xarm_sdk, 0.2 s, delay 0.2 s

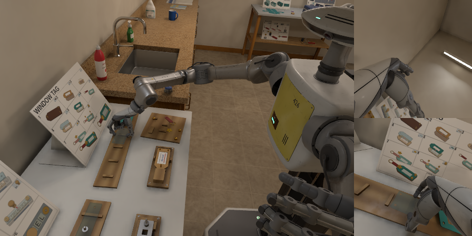R 728 -201 21, 5 28 -96, 99 -12 1, 28, tips 15 20 123, 17 81 124, 7 48 70, -11 44 63. L 341 427 492, 80 -60 4, -55 -75 -37, 104, tips 9 10 133, 25 -112 135, 7 -113 135, -11 -113 131. Base. Camera 508 642 765, -3 -80 -59, -100 -1 6
right.set_servo_cartesian([727.9, -201.5, 21.0, 179.3, -16.3, 83.1])
right.set_gripper_position(232)
right.move_thumb(14.5, 19.8, 123.2)
right.move_index(16.9, 80.9, 124.5)
right.move_middle(6.8, 47.8, 69.9)
right.move_ring(-11.2, 44.4, 62.6)
left.set_servo_cartesian([341.1, 426.8, 491.6, -84.6, -68.3, -131.9])
left.set_gripper_position(850)
left.move_thumb(8.8, 9.9, 133.1)
left.move_index(24.9, -112.5, 134.8)
left.move_middle(6.5, -112.5, 135.3)
left.move_ring(-11.4, -113.2, 131.3)
base.move(0.0, 0.0, 0.0)

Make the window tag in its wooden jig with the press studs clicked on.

right.set_servo_cartesian([728.0, -201.8, 39.1, 179.3, -16.3, 83.2])
right.set_gripper_position(109)
right.move_thumb(14.6, 25.0, 121.1)
right.move_index(17.0, 75.7, 122.3)
right.move_middle(6.8, 47.8, 69.7)
right.move_ring(-11.1, 46.3, 61.7)
left.set_servo_cartesian([340.8, 427.1, 491.6, -84.6, -68.3, -131.8])
